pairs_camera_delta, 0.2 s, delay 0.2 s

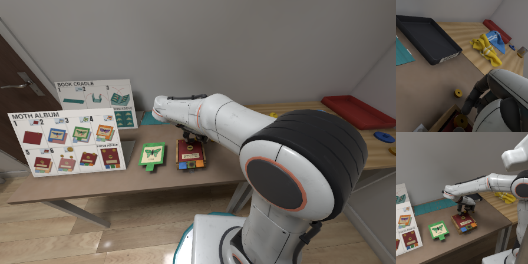R -2 49 711, -1 70 71, 93 -26 26, 14, tips 25 41 154, 25 90 156, 9 63 90, -14 60 80, -31 59 73. Base. Camera 594, 0 -71 -70

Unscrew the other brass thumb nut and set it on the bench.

position x=-3 y=+1 z=+2 rotation rx=-0.2 ry=+36.0 rz=+35.9 grip=-1 thumb thumb_x=+0 thumb_y=+1 thumb_z=+0 index index_x=+0 index_y=+0 index_z=+0 middle middle_x=+0 middle_y=+1 middle_z=-1 ring ring_x=+1 ring_y=+0 ring_z=+0 little little_x=+1 little_y=+0 little_z=+0 | base forward=+0 left=+0 turn_left=+0.0
